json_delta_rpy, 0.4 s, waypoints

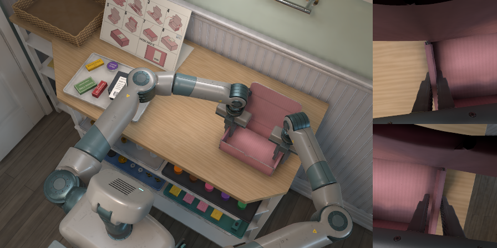R 662 -265 888, -1 -1 -100, 1 -100 1, 24. L 657 -41 886, 0 0 -100, 1 -100 0, 9. Base. Camera -109 -291 2224, 45 27 -85, 54 -84 2

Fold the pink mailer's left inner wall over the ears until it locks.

{"right": {"position": {"x": 2.2, "y": -0.9, "z": 6.1}, "rotation": {"roll": 0.1, "pitch": 0.1, "yaw": 0.0}, "grip": 0.18}, "left": {"position": {"x": 0.8, "y": -1.6, "z": -1.0}, "rotation": {"roll": -0.5, "pitch": 0.2, "yaw": 0.0}, "grip": 0.06}, "base": {"forward": 0.2, "left": -0.2, "turn_left": 0.0}}
